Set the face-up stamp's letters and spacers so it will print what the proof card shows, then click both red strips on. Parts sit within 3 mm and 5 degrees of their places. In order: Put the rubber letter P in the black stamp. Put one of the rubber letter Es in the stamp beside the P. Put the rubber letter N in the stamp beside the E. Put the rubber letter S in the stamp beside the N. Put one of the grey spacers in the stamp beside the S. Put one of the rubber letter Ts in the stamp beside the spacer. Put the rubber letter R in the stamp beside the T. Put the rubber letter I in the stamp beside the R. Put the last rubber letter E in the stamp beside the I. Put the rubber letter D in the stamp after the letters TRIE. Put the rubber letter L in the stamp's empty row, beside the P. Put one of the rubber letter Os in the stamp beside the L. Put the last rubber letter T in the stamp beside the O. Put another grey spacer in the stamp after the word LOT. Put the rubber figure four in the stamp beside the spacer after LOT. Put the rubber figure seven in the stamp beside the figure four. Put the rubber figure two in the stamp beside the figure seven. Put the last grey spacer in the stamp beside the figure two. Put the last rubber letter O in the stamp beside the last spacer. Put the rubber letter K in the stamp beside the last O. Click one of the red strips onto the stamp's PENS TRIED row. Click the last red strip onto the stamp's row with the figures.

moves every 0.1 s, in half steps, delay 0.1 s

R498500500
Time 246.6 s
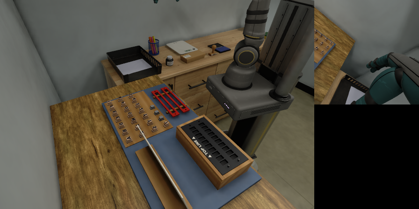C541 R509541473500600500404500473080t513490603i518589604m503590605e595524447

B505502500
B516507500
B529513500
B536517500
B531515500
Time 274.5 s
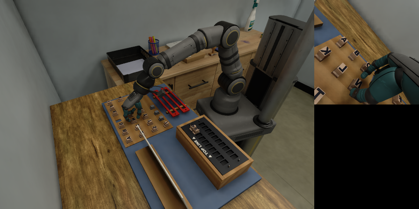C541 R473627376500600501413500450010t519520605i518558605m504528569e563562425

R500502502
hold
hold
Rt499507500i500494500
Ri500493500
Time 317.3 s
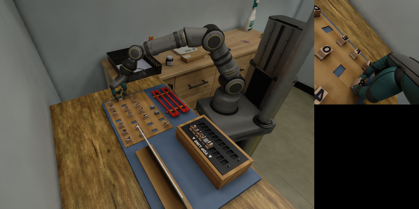C541 R454628411500600500412500452001t517526604i518551605m504528569e553567431

R520440483502500502500
R539430464
R567438439503500504500
R589452419503500504500
R603464407503500504500
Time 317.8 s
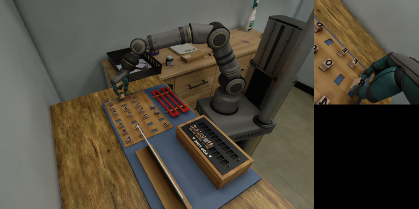C541 R461617405499600501412499453001t517526604i518551605m504528569e562562430

R608472402503500504500
R608474400503500504500
R610474400
R608474400503500504500
R608474400
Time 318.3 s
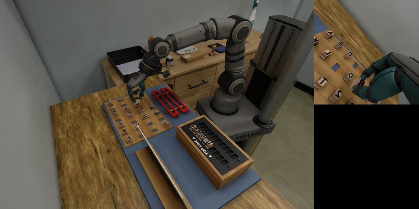C541 R481612387496600503412497453001t517526604i518551605m504528569e579558430

R610476400503500504500
R610476400503500504500
R610474400503500504500
R608476400503500504500
R608480400
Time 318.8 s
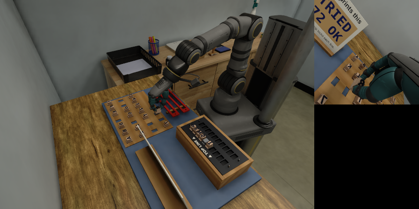C541 R500607369493600504412496452001t517526604i518551605m504528569e586557431

R610484400503500504500
R610488400
R610494400503500504500
R610498400503500504500
R608500400503500504500
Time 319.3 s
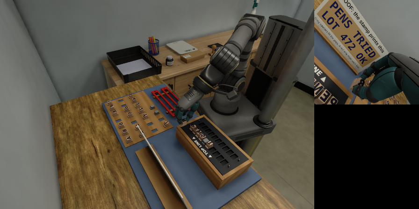C541 R524604348490599507412494452001t517526604i518551605m504528569e587557428

R599506410501500504500
R583512424501500504500
R557522449501500504500
R532530473503500504500
R513528490
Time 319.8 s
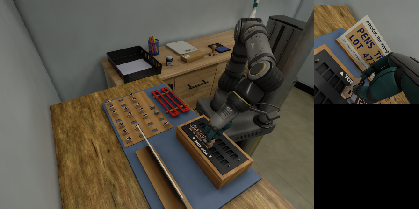C541 R541606332487599508412492452001t517526604i518551605m504528569e582558421

R502522500
hold
hold
hold
hold
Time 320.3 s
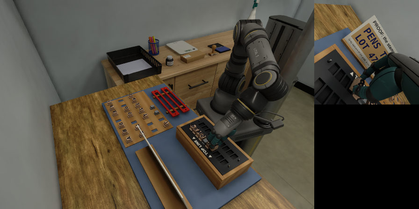C541 R542610332486599509412492452001t517526604i518551605m504528569e582558420

hold
hold
hold
R496498503
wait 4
R498506502500504502500
R500510502501506504500
R500512502
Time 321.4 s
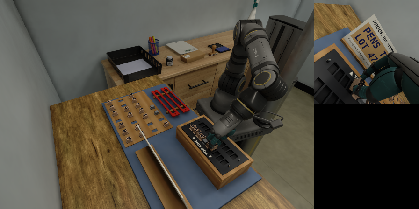C541 R542611332486599509412491454001t517526604i518551605m504528569e582559420

R500510502
R500506502
R500504500
R498502500497500492500
R494504503492500485500
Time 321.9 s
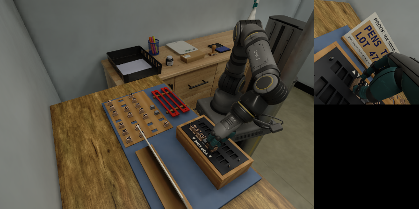C541 R542612332485598509411491455001t517526604i518551605m504528569e582559419

R491506505486500478500
R489508508484500478500
R493508505489500481500
R495504505
hold
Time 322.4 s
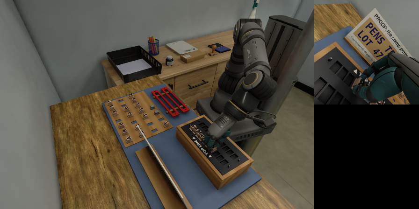C541 R541614332497600502411499455001t517526604i518551605m504528569e583558422

hold
hold
hold
Rt504491500i500508500
Rt507486499i500513499
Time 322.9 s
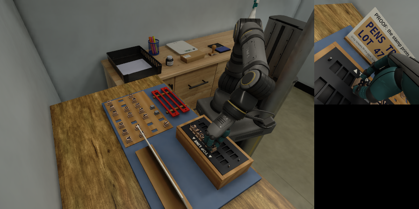C541 R541614332498600502411499455001t517526604i518551605m504528569e583558422

Rt509484498i499513499
Rt502494500i500506500
Rt497503501i500498501
Rt494507501i501495501
hold
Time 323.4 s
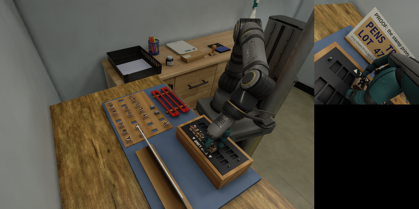C541 R541614332498600502411499455015t521517605i518561606m504528569e583558422

Ri500497500
hold
hold
R496484503
R489468510
R462464528
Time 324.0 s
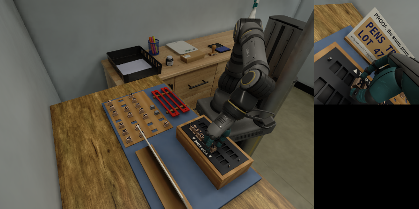C541 R541613332498600502411499455011t519520604i518558606m504528569e583558422

R433472551
R406484569
R391492582498498500500
R384498587
R380502589
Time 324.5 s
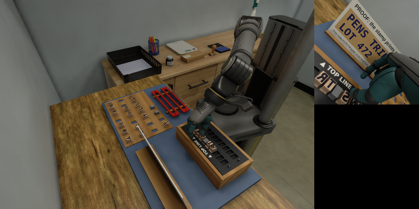C541 R525609344498600501411499454010t519520604i518558606m504528569e585557427

R380508589
R380512589
R382516589500498500500
R382516589
R382516587
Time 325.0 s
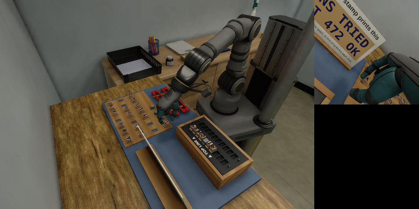C541 R502611361499600501411499454010t519520604i518558606m504528569e582557428

R380516587
R380518589500500500500
R380518589
R382518589500498500500
R382518589
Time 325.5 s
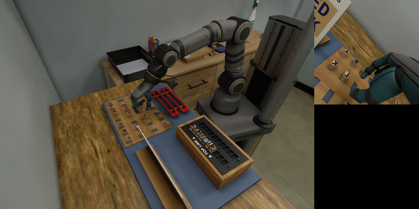C541 R479614378499600501412500453010t519520604i518558606m504528569e571559427

R382518589498498500500
R382518589
R382516587498498500500
R386518587
R393518579
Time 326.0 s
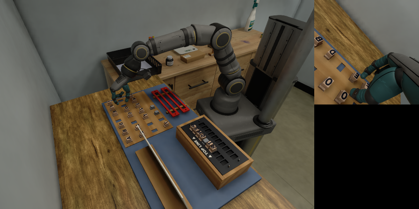C541 R456618395500600500412500452010t519520604i518558606m504528569e554567429

R406520571
R431524551500500500500
R455528535
R478526518
R489520508
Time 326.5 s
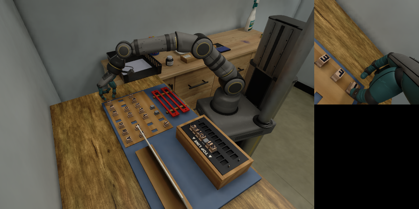C541 R443622405500600500412501452010t519520604i518558606m504528569e542576431

hold
hold
hold
hold
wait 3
R502500500
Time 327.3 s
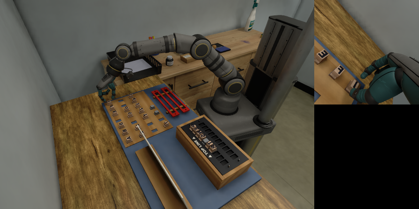C541 R442624405500600500412500452010t519520604i518558606m504528569e541577431

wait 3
R500498500
hold
hold
R500514500
R500528502500502500500
R500530502
hold
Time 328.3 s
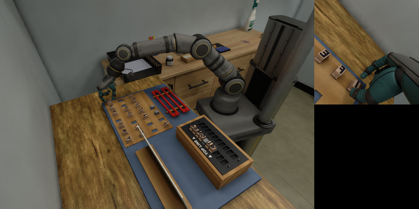C541 R443626405500600500412500452010t519520604i518558606m504528569e542576431

hold
hold
hold
Rt499505500i500495500
Rt499507500i500493500
Ri500494500
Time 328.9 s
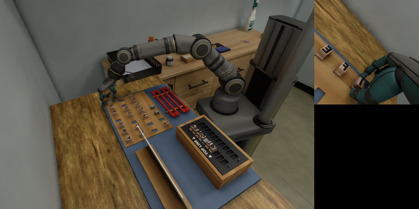C541 R443628405500600500412500453008t518521604i518556606m504528569e542576431

hold
hold
Rt500503500i500498499
Rt500504500i500497498
Rt500505500i500496498
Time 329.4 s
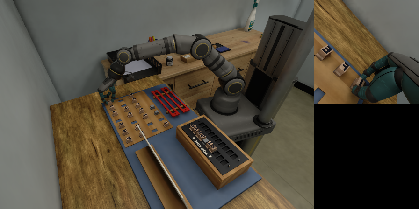C541 R443628405500600500412500453002t518526605i518552606m504528569e542576431

Rt500506500i500495498
hold
Rt501506498i500494499
hold
hold
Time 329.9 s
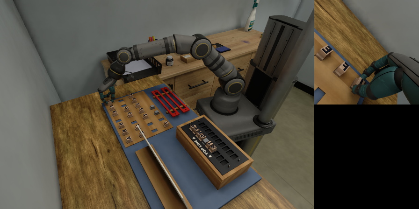C541 R443628405500600500412500453000t518527606i518552605m504528569e542576431

R498482500
R502462498
R518442485
R542432469500500502500
R571440447501500504500
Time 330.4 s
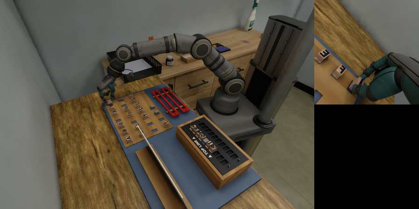C541 R444622404500600500412500453000t518527605i518551606m504528569e544574430

R592454431503500504500
R609468418503500504500
R614476413503500504500
R616478413503500504500
R616478413
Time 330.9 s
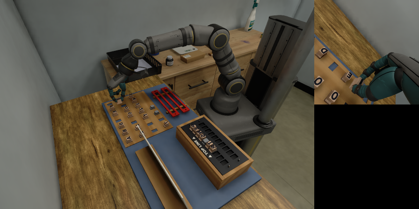C541 R462614390497600502412498453000t518527605i518551606m504528569e562563427

R616480413502500502500
R616480413503500504500
R616480411
R616478411503500504500
R616478411
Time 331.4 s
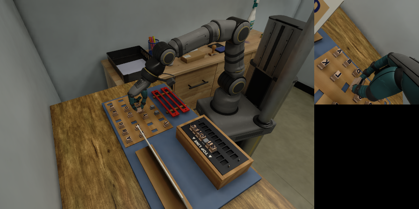C541 R485611373494600503412496453000t518527605i518551606m504528569e577558427

R616480413503500504500
R616480413
R616480413503500504500
R616480411
R616480411503500504500
